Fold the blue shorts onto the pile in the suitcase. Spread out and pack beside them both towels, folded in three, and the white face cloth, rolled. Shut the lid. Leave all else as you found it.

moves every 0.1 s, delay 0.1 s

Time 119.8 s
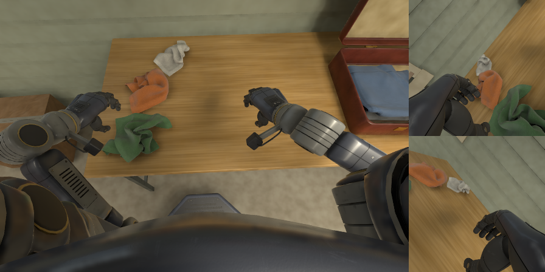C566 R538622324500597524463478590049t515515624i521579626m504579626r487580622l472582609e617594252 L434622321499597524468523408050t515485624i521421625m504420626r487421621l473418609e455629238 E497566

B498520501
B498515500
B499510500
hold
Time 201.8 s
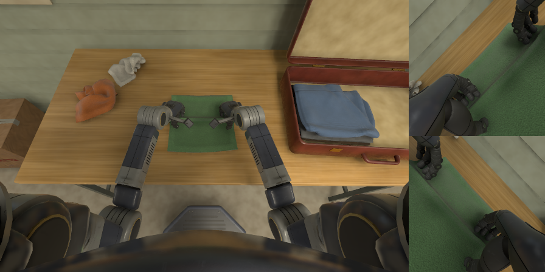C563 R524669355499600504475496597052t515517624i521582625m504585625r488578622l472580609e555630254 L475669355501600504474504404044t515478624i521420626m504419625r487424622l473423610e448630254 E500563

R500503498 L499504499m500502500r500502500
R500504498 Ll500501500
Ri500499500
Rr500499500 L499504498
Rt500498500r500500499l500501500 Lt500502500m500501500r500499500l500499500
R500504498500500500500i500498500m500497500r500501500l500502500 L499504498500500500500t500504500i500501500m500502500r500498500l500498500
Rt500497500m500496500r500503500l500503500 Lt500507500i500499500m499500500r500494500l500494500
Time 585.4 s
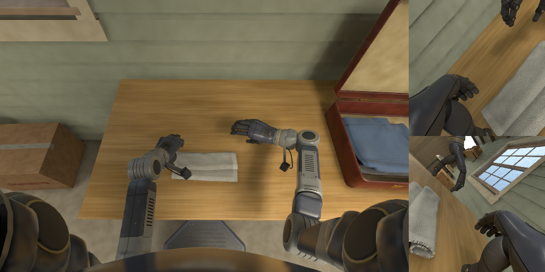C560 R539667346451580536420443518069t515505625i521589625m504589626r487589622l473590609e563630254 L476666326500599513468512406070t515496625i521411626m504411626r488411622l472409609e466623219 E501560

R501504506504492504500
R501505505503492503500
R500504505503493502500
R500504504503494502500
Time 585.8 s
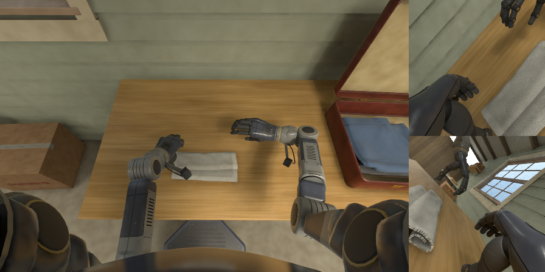C560 R539669349442574533422438503069t515505625i521589625m504589626r487589622l473590609e569626266 L475666326500599513468512406070t515496625i521411626m504411626r488411622l472409609e466623219 E501560

R500503503502495502500
hold
hold
R500500498500500500500
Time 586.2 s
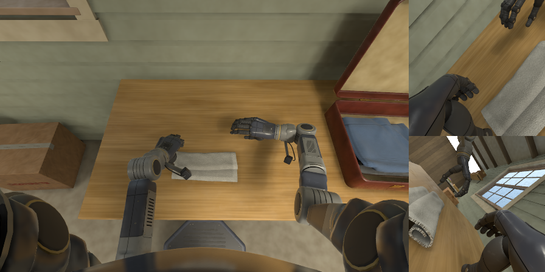C560 R539670350439573532423436499069t515505625i521589625m504589626r487589622l473590609e571624270 L475666326500599513468512406070t515496625i521411626m504411626r488411622l472409609e466623219 E501560

hold
hold
R499499500
hold
L502500498501500500500
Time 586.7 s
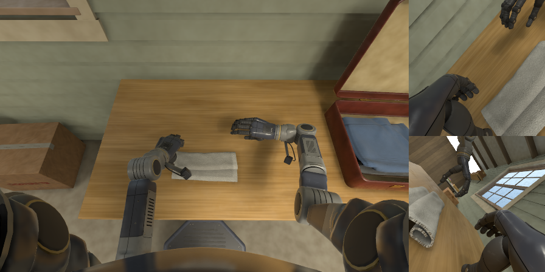C560 R539670350439573532423436499069t515505625i521589625m504589626r487589622l473590609e571624270 L476666326500599513468512406070t515496625i521411626m504411626r488411622l472409609e466623219 E501560

L507501497503500500500
L511503495505500500500i500501500
L512504495506500500500
L513504494506500500500t500498500m501501500
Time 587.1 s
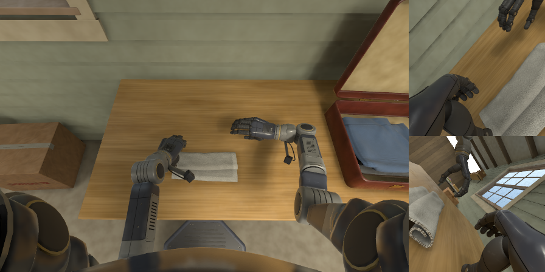C560 R539670350439573532423436499069t515505625i521589625m504589626r487589622l473590609e571624270 L478667325500599517468516406070t515496625i521411626m504411626r488411622l472409609e467621216 E501560

L514504494506500500500t500493500i500502500m501502499
L515505494506500500500t500498500i500501500m500501500r500501500e501493489
L516506495507500500500t500501500e499494490
L516507494508500500500l500501500e498495490
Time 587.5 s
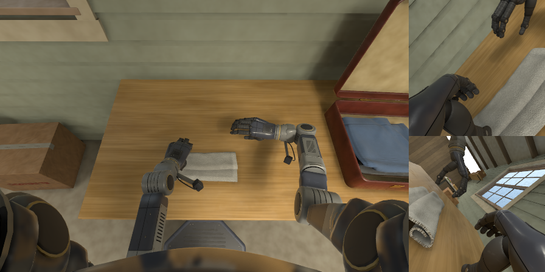C560 R539670350439573532423436499069t515505625i521589625m504589626r487589622l473590609e571624270 L485669324500597525468524408064t515491625i521412626m504413625r488411622l472409609e469618211 E501560

L515506494508500500500e498495491
L511505495506500500500e497497494
L506502497e492501498
Ll500501500e488504501
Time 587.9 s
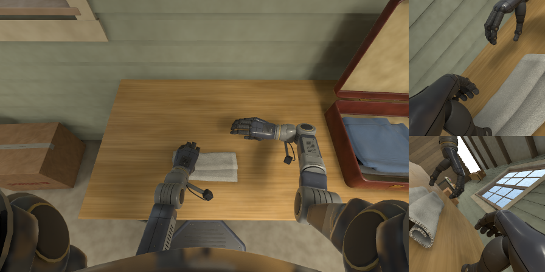C560 R539670350439573532423436499069t515505625i521589625m504589626r487589622l473590609e571624270 L491671322500593536468534411067t515494625i521412626m504412626r488411622l472410609e468616207 E501560

Le486505502
L501502499502500500500r500501500
L507505496506500500500l501501501
L510505495507500500500e513493495
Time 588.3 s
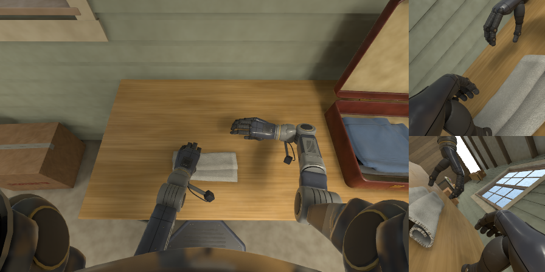C560 R539670350439573532423436499069t515505625i521589625m504589626r487589622l473590609e571624270 L492672322500593537468535412067t515494625i521412626m504412626r488412622l472411609e464617207 E501560

L507503497l500499500e504498498
Le495502501
Le490504502
L498499499e488504502
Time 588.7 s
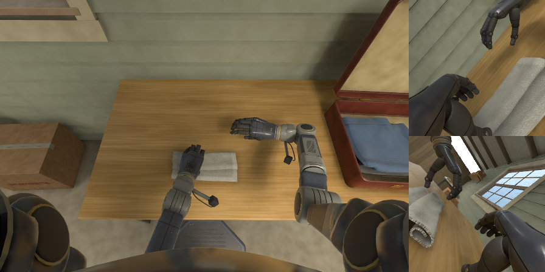C560 R539670350439572532423436499069t515505625i521589625m504589626r487589622l473590609e571624270 L495673321500590543468541414067t515494625i521412626m504412626r488412622l473411609e466616206 E501560

Le487505502
Le485506503
Le483506504
R500499499 Le481506506
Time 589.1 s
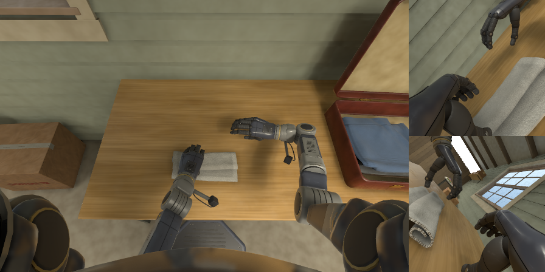C560 R539670350439573532423436499069t515505625i521589625m504589626r487589622l473590609e571624270 L495673321500590543468540414067t515494625i521412626m504412626r488412622l473410609e458618207 E501560

Le479507507
L500501500e480506508
L506504498502499500500t500495500i500502500m500502500e494503504
L512508496504500500500t500501500i500499500m500500499l500501500
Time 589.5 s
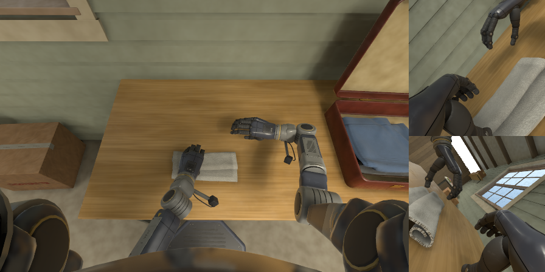C560 R539670350439573532423436499069t515505625i521589625m504589626r487589622l473590609e571624270 L495673321500590543468540414067t515494625i521412626m504412626r488412622l473410609e452620209 E501560

L515512495504500500500t500496500i500502500m500502500
L515512495504500500500t500501500i500501500m501500500r500501500l500499500
L513511495505500500500i500501500m500500501l499498499
L510509497505500500500m500499500
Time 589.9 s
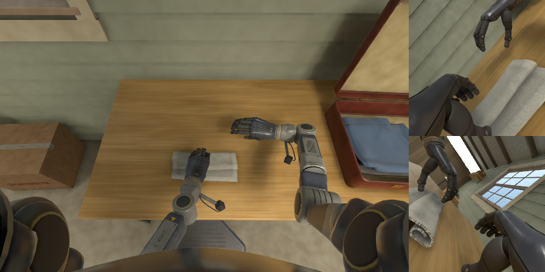C560 R539670350439573532423436499069t515505625i521589625m504589626r487589622l473590609e571624270 L501678320499588548469545416062t515491625i521414626m504414625r488412622l473414610e454620210 E501560

L506507496504500499500
L503504495503500499500
L502502494l500498499
L501502493t502502500m500501500
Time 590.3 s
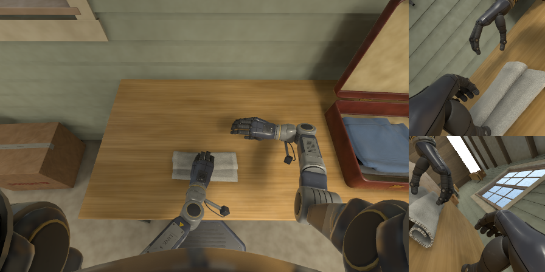C560 R539670350439573532423436499069t515505625i521589625m504589626r487589622l473590609e571624270 L504681318500585553469551420063t513491625i521414626m504413625r488413622l473415610e448623214 E501560

L500502490500500500500
L499501488t503504500l499495499
L499501486t503505500
L499501486t503506500l499497499
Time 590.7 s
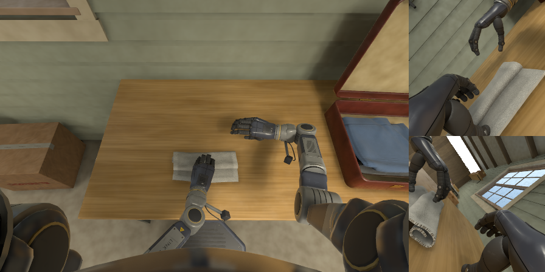C560 R539670350439573532423436499069t515505625i521589625m504589626r487589622l473590609e571624270 L505681314500584554469551420061t514490624i521414626m504414625r488413622l473414610e446622212 E501560

L499501487l499497499
L499501489l500499499
L499500493499500500500t502507500l500499499
L498497497498500500500i500501500m500501500r500501500l499498499
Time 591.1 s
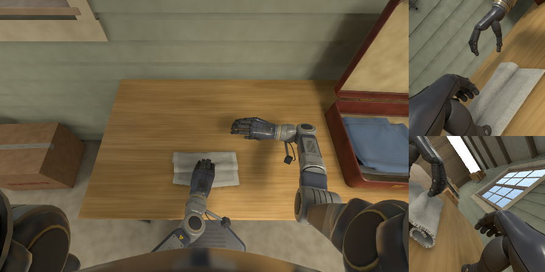C560 R539670350439573532423436499069t515505625i521589625m504589626r487589622l473590609e571624270 L504681310500584554469551420061t515490625i521414626m504414625r488413622l473414610e445621210 E501560

L496492499497500500500e512493488
L494489501495500500500t499499500i500502500m500502500r500503500l499497499e519489484
L492490501493500501500t499492500i500503500r500505500l499501499e530486482
L492490503493500500500t498497500m500503500r500503500l499497499e539484483
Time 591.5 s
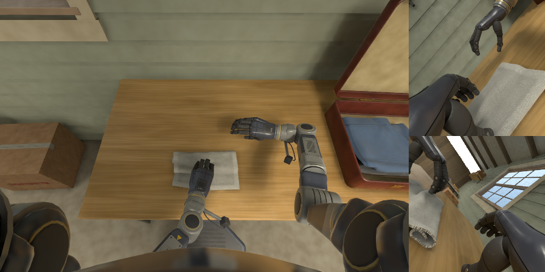C560 R539670350439573532423436499069t515505625i521589625m504589626r487589622l473590609e571624270 L503678310500587549469547417066t517496625i521415626m504415625r488414622l473416611e450618205 E501560

L493491505494500499500t499496500i500502500l499497498e539485489
L491491507496500499500t499495500i500503500r500505500l499502498e517495498
L490492508497500500500t500499500i500502500m500503500r500502500l499495498
L489493508495500500500t500497500i500502500l500499498
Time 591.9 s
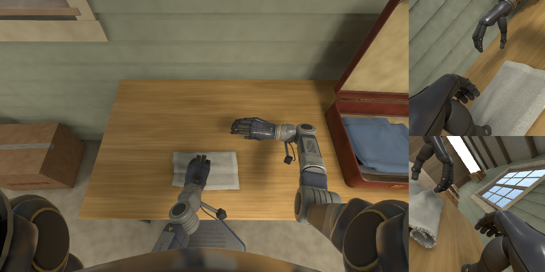C560 R539670350439572532423436499069t515505625i521589625m504589626r487589622l473590609e571624270 L499674312500591541469539413056t515489625i521418626m504417625r488419622l473418611e463613201 E501560

L487493510493500500500t501489499i500506499m500505499r499500500l500500499
L486493511493500500500t500499500i500501500m500501500r500501500
L487494511494500500500t500493499i500505500m500503500r500502500l500503500
L487495511494500499500t499502500i500499500m500501500
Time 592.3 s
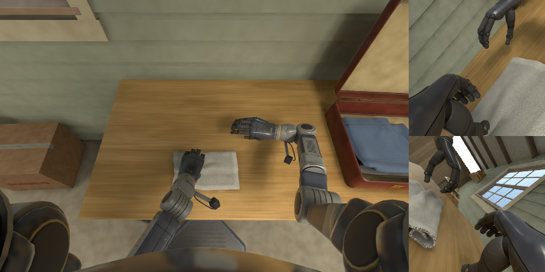C560 R539670350439573532423436499069t515505625i521589625m504589626r487589622l473590609e571624270 L495672316499594533469531410045t516482624i521423625m504422625r487420622l473418609e449620208 E501560

L486495511495500499500i501500500m499500500r500502500l500502500
L487495511496500500500t500502500i500499500m500501500
L488497509496500500500
L492498505497500500500m500501500
